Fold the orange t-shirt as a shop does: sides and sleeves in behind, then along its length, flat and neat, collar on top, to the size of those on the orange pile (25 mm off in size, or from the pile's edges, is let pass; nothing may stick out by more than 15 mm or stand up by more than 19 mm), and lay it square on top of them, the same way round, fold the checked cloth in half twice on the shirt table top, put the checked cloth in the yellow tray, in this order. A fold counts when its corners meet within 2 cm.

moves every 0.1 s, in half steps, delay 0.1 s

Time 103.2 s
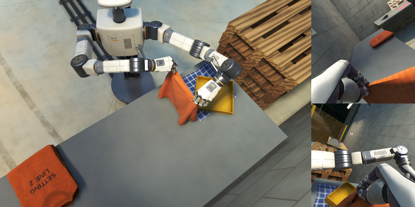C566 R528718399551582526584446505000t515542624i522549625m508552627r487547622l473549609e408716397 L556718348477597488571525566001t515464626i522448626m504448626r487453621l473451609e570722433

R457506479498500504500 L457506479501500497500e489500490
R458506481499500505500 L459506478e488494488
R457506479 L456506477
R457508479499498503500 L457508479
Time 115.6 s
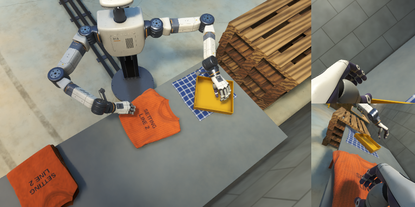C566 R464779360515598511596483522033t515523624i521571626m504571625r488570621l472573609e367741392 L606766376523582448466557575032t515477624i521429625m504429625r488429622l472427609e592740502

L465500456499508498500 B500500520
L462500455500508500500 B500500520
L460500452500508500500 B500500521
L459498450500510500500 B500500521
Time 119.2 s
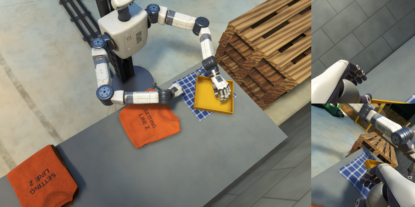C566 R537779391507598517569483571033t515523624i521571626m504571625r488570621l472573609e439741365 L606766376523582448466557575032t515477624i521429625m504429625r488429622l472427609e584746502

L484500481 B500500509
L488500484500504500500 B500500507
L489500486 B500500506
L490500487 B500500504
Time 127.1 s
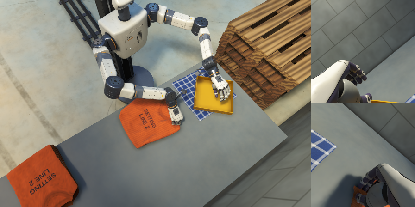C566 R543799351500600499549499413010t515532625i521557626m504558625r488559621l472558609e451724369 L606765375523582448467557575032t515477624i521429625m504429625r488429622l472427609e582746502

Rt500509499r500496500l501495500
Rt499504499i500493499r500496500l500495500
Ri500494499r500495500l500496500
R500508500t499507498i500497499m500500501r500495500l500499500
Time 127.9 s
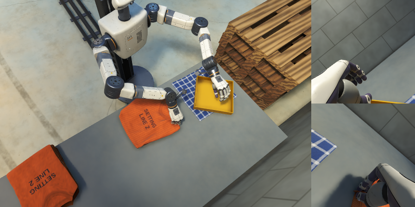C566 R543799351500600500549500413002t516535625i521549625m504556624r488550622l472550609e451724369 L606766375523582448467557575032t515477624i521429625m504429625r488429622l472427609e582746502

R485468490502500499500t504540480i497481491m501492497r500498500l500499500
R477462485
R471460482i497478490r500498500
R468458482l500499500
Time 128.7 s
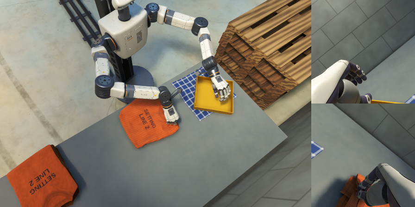C566 R533785346500600501549501413000t516538625i521551626m505554624r488547622l472549609e439718367 L606766375523582448467557575032t515477624i521429625m504429625r488429622l472427609e582746502

R467460480
R467460480i498478489
R471462482
R475466485
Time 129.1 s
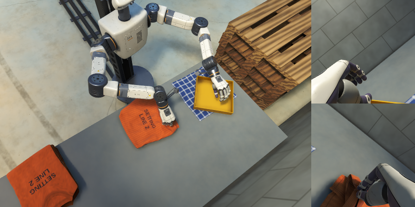C566 R527777342500600501549501413000t516538625i521551626m504554625r488547622l472549609e432715366 L606766375523582448467557575032t515477624i521429625m504429625r488429622l472427609e582746502

R479474489t504539480
R485480490i497477489
R489486493
hold
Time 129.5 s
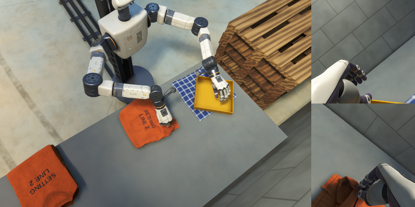C566 R522771339500600501549501413000t516538625i522552626m504555625r488547622l472549609e427713366 L606766375523582448467557575032t515477624i521429625m504429625r488429622l472427609e582746502

hold
hold
hold
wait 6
R495494496
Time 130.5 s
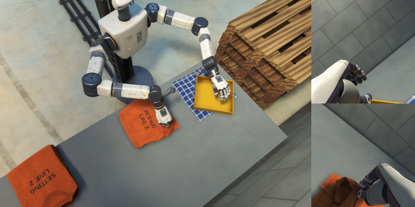C566 R521770339500600501549501413000t516538625i522552626m504555625r488547622l472549609e426713366 L606766375523582448467557575032t515477624i521429625m504429625r488429622l472427609e582746502

R489486493
R479476489499502498500
R473470486e473486505
R467462480497502499500
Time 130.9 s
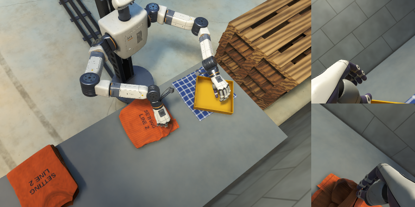C566 R519767337500600501549500413000t516538625i522552626m504555625r488547622l472549609e424713366 L606766375523582448467557575032t515477624i521429625m504429625r488429622l472427609e582746502

R462456476497502499500
R460454475497502499500
R460454475497502499500
R460452475497502499500
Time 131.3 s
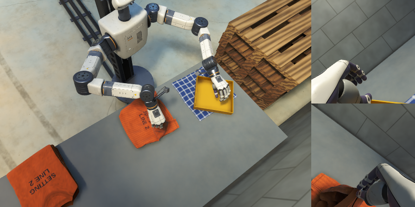C566 R511758332501600499548498412000t516538625i522552626m504555625r488547622l472549609e417711367 L606766375523582448467557575032t515477624i521429625m504429625r488429622l472427609e582746502

R460452475497502499500
R458452476497504499500
R457454474e470490508
R459454473m501491496e473490509
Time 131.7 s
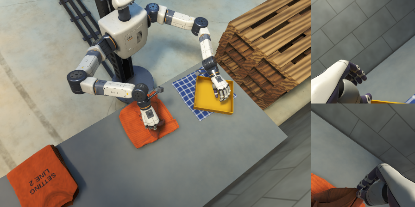C566 R503749327502600497546496411000t516538625i522552626m504555625r488547622l472549609e410710368 L606766375523582448467557575032t515477624i521429625m504429625r488429622l472427609e582746502

R460452475497502499500e475492508
R460452475e475494508
R458454476497502499500
R458454476497504499500
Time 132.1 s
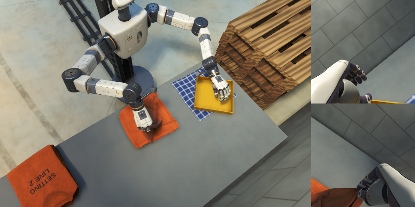C566 R494739322502600495545495411000t517538625i522552626m505555625r488547622l472549609e404708370 L606766375523582448467557575032t515477624i521429625m504429625r488429622l472427609e582746502

R460452475
R460452475497502499500
R460452475497502499500
R457456474
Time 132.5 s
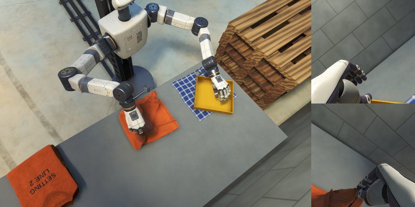C566 R486729317503600494543493410000t517538625i522552626m505555625r488547622l472549609e400707371 L606766375523582448467557575032t515477624i521429625m504429625r488429622l472427609e582746502

R456458473497502499500
R454466469497504499500
R452476466e485498506
R450488462500504500500e482502506
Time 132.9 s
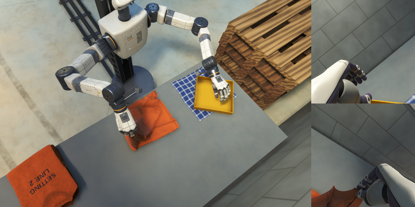C566 R477722311503600492541491409000t517538625i522552626m505555625r488547622l472549609e397707372 L606766375523582448467557575032t515477624i521429625m504429625r488429622l472427609e582746502

R449500461500504500500e481506504
R449512461500504500500
R450522462498504501500
R454530465
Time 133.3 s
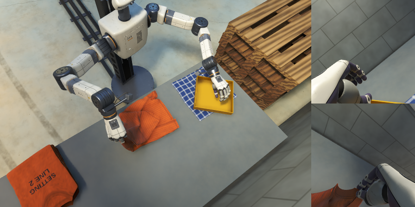C566 R467722303503600492539492408000t516538625i522552626m505555625r488547622l472549609e394708373 L606766375523582448467557575032t515477624i521429625m504429625r488429622l472427609e582746502

R456538468500502500500
R458544472
R460546472500502500500
R464548475
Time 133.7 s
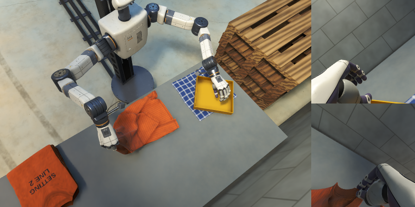C566 R458730296503600492538491408000t516538625i522552626m505555625r488547622l472549609e389714373 L606766375523582448467557575032t515477624i521429625m504429625r488429622l472427609e582746502

R462550476
R462548476500502500500
R461548474
R461548474
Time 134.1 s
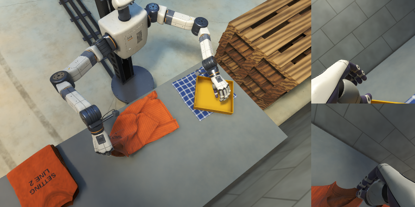C566 R450740291503600492537492407000t516538625i522552626m505555625r488547622l472549609e385720373 L606766375523582448467557575032t515477624i521429625m504429625r488429622l472427609e582746502

R461548474e482516506
R461550474499502498500
R462548476
R461550474
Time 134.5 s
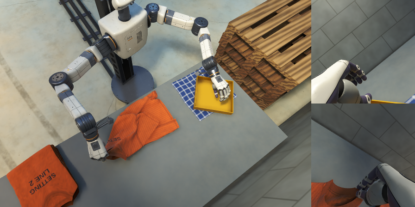C566 R442750286504600492536491407000t516538625i522552626m505555625r488547622l472549609e381724374 L606766375523582448467557575032t515477624i521429625m504429625r488429622l472427609e582746502

R463548473
R461548474498502501500
R461550474
R462548476500502500500
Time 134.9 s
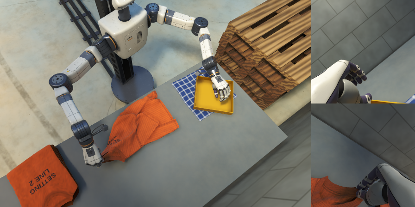C566 R434760280503600491535491407000t516538625i522552626m505555625r488547622l472549609e379728374 L606766375523582448467557575032t515477624i521429625m504429625r488429622l472427609e582746502

R461550474
R461548474
R461548474
R462548476500502500500
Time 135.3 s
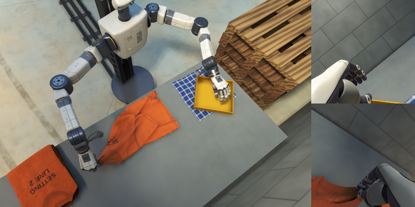C566 R427770275503600492534491407000t517538625i522552626m505555625r488547622l472549609e378731374 L606766375523582448467557575032t515477624i521429625m504429625r488429622l472427609e582746502

R464548475
R465550476
R465552476e512506493
R469556479
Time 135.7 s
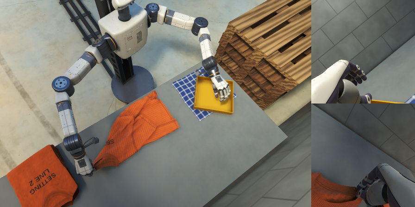C566 R419781270503600492534491406000t517538625i522552626m505555625r488547622l472549609e380733373 L606766375523582448467557575032t515477624i521429625m504429625r488429622l472427609e582746502

R474556480498502501500
R480554486
R485546490
R490534494
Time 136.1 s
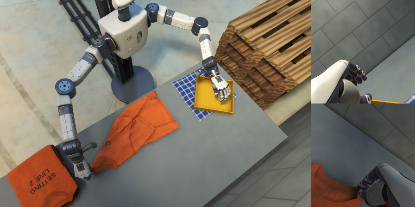C566 R414791266503600492533491406000t517539625i522552626m505555625r488547622l472549609e383735371 L606766375523582448467557575032t515477624i521429625m504429625r488429622l472427609e582746502

R494524497
R498512497
R499506498
hold
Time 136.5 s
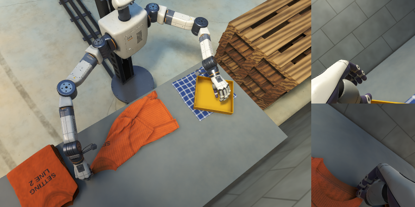C566 R413796266503600492533491406000t517539625i522552626m505555625r488547622l472549609e384737371 L606766375523582448467557575032t515477624i521429625m504429625r488429622l472427609e582746501

hold
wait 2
Rt503535483i497479491m500492496r500502500l500501500
Rt501518492i498495497m499501498r499510501l498508501
Rt499494498i499510499m499511499r499520500l499518501
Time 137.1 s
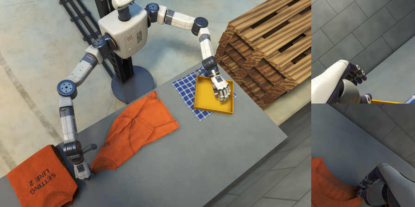C566 R413796266503600491533491406000t516539625i522552626m505555625r488548622l472549609e384737371 L606766375523582448467557575032t515477624i521429625m504429625r488429622l472427609e582746502

Rt499484499i500518499m500515500r499521500l500520500
Rt499482500i500519498m500514501r501515500
Ri500513499m500507501r501507500l501507499
Rt500496500i500504500l501504500
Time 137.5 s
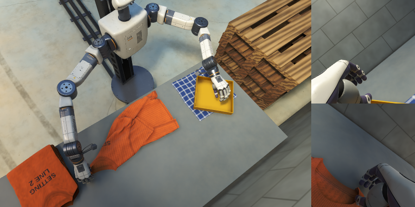C566 R413796266503600491533491406030t515525624i521569625m504570625r487569622l472570609e384737371 L606766375523582448467557575032t515477624i521429625m504429625r488429622l472427609e582746502

Rm500499500l501503500
R500496500t500501500
R501486502
R503474501
R504462502
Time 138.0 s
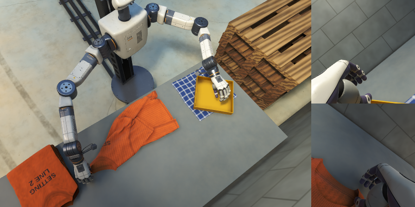C566 R413795266503600491533491406032t515523624i521571625m504570625r488570622l473573609e384737371 L606766375523582448467557575032t515477624i521429625m504429625r488429622l472427609e582746502

R513454506502504499500
R528452512502514499500
R544460516503524501500
R552478518504532500500
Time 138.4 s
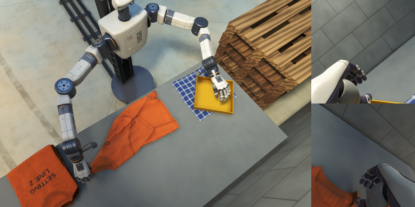C566 R416786267503600492529491405032t515523624i521571625m504570625r488570622l473573609e382734372 L606766375523582448467557575032t515477624i521429625m504429625r488429622l472427609e582746502

R558494519504536500500
R560502518504538500500
R561502517504540500500
R560500518506540499500
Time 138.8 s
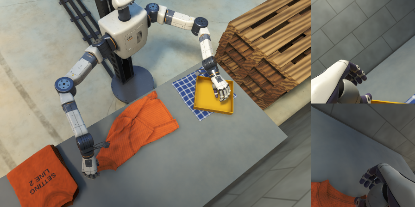C566 R427784271501600494506494400032t515523624i521571625m504570625r488570622l473573609e385731371 L606766375523582448467557575032t515477624i521429625m504429625r488429622l472427609e582746501

R560502518505540501500
R559502517505540501500
R556502516504536500500
R548500514504532500500e554484489
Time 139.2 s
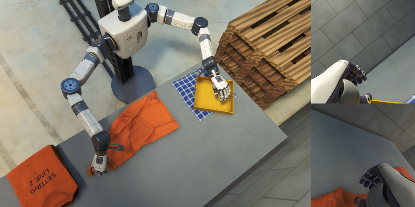C566 R439784275500600497478497403032t515523624i521571625m504570625r488570622l473573609e395728367 L606766375523582448467557575032t515477624i521429625m504429625r488429622l472427609e582746501

R538500513504526500500e549486489
R528500509503520501500
R517502506502512499500
hold
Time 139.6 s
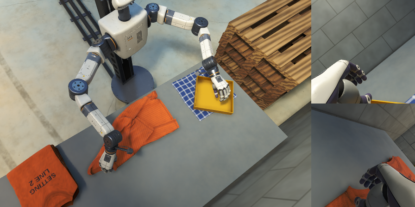C566 R447784277500600500459500409032t515523624i521571625m504570625r488570622l473573609e405726365 L606766375523582448467557575032t515477624i521429625m504429625r488429622l472427609e582746501

R503500501
hold
hold
R505504504501504502500
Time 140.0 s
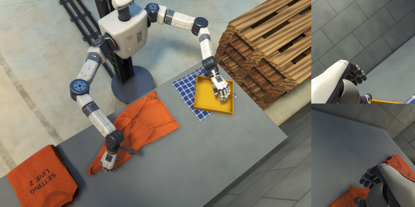C566 R449784278500600500457500410032t515523624i521571625m504570625r488570622l473573609e406726365 L606766375523582448467557575032t515477624i521429625m504429625r488429622l472427609e582746501

R510506508501506502500
R518510515500510500500
R524514521500514500500
R533518525500516500500
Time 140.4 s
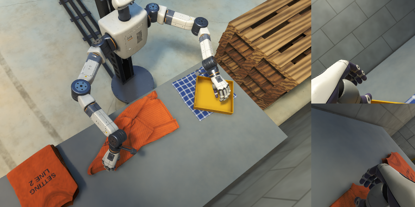C566 R451785280500600500452500412032t515523624i521571625m504570625r488570622l473573609e407726364 L606766375523582448467557575032t515477624i521429625m504429625r488429622l472427609e582746502

R537522527500518500500
R535530528500518500500
R530536524501516502500
R519538517501510502500
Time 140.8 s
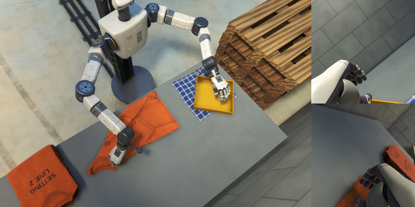C566 R458791285500600500442500419032t515523624i521571625m504570625r488570622l473573609e413727363 L606766375523582448466557575032t515477624i521429625m504429625r488429622l472427609e582746501

R511536507
R504530502500502500500
R501522502
hold
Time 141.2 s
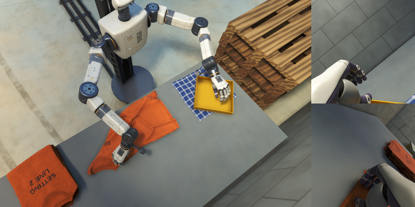C566 R460797287499600500439500421032t515523624i521571625m504570625r488570622l473573609e416730363 L606766375523582448467557575032t515477624i521429625m504429625r488429622l472427609e582746501

hold
R500500500
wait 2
R500502500
R500504500
R500506500
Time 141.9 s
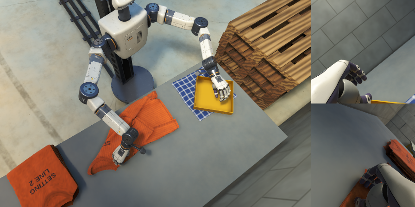C566 R460798287499600500439500421032t515523624i521571625m504570625r488570622l473573609e416730363 L606766375523582448467557575032t515477624i521429625m504429625r488429622l472427609e582746502

R500508500
R500508500r500501499
R500508500
hold
hold
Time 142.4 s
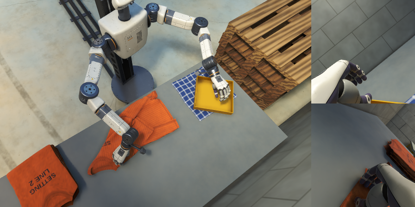C566 R460799287500600500439500421032t515524624i521571625m504570625r488571621l473573609e416731363 L606765376523582448467557575032t515477624i521429625m504429625r488429622l472427609e582746502

Rt500504500i500496500m500495500r500496501l500496500
hold
Ri500496500m500495500l500496500
R499508498t500504500i500495500m500495500r500494500l500495500
Rt500504500m500495500r500494500l500495500
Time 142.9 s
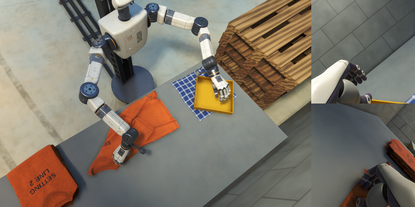C566 R460799287500600500439500421026t515526624i521567625m504566625r488567622l473569609e416731363 L606766376523582448467557575032t515477624i521429625m504429625r488429622l472427609e582746502

Ri500495500m500495500r500494500l500495500
Rt501505500i500495500m500495500r500494500l500494500
Rt501505500i500495500m500495500r500494499l500494500
Rt501506500i500495500m500494500r500494499l500494500
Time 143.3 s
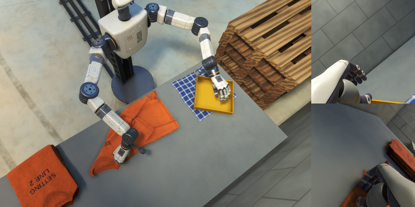C566 R460799287500600500439500421018t514527625i521562625m504561626r487561622l472563609e416731363 L606765376523582448467557575032t515477624i521429625m504429625r488429622l472427609e582746502

Rt501506500i500495500m500494500r500494500l500494500
Rt500507500i500495500m500494500r500495500l500494500
Rt500507500i500495500m500494500r500495500l500494500
Rt500508499i500495500m500494499r500494499l500494500
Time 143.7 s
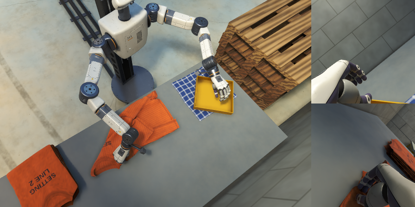C566 R460799287500600500439500421008t515531625i521555625m504554626r487555622l472556610e416731363 L606765376523582448467557575032t515477624i521429625m504429625r488429622l472427609e582746502

Rt501504499i500495499m500494499r500494500l501495500
Ri500494499r500495500
Rt501507498i500498499m500498499
Rt501512497i500497499
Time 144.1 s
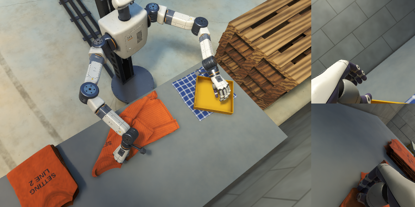C566 R460799287500600500439500421002t514533625i521551625m504549626r487549622l472549610e416731363 L606765376523582448467557575032t515477624i521429625m504429625r488429622l472427609e582746502

Rt501516496i499495498m501497498
hold
R497504499t502518494i500496498m501494497
R496498500t503529487i499490495m501491495
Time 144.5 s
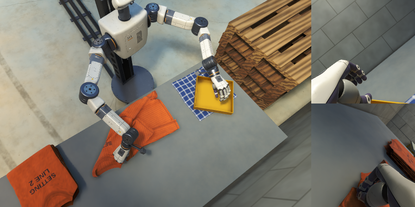C566 R460799287500600500439500421000t515537625i520545624m504550626r487548622l473549610e416731363 L606765376523582448467557575032t515477624i521429625m504429625r488429622l472427609e582746502

R491488501500500500500t505537482i499486493m501488494
R484474505500498500500
R477462509t505536482
R469454514499496498500t506534482i498483491
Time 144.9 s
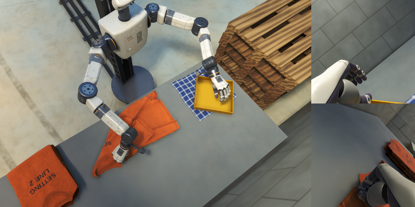C566 R459797288499600500440500420000t514541624i521547625m501550626r487547622l473549610e414730363 L606766375523582448467557575032t515477624i521429625m504429625r488429622l472427609e582746502

R465450519500494500500i499481490m504487493
R461450521500492500500
R459450522500492500500
R458450523500492500500i498481491
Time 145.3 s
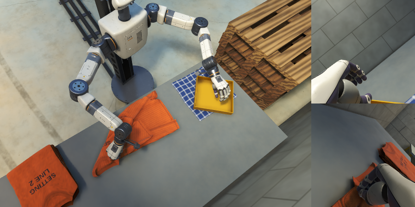C566 R452787291500600500443500418000t514544623i521549625m501550627r487547622l473549610e403726365 L606766375523582448467557575032t515477624i521429625m504429625r488429622l472427609e582746502

R459450522500494500500e447486520
R459450522500494500500
R459450522500494500500i498480490
R459450522503492501500
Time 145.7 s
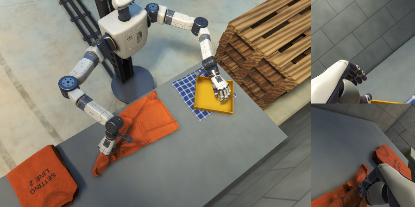C566 R444777295500600499447499415000t514545623i521549625m501550627r487547622l473549610e391724369 L606766375523582448467557575032t515477624i521429625m504429625r488429622l472427609e582746502

R460450519503492501500
R458450520500492500500
R459452522500494500500
R459452522500494500500
